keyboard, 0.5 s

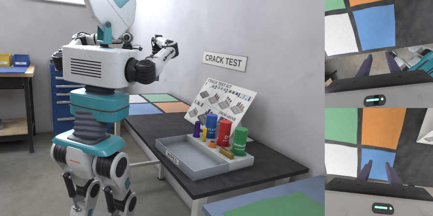R -28 273 1666, 0 100 0, 40 0 -92, 50. L -216 273 1583, 0 100 0, 40 0 -91, 50. Base. Camera 489, 2 28 96, 100 -8 0

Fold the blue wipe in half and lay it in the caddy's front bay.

R> a1 f76 w1 L> f77 w1
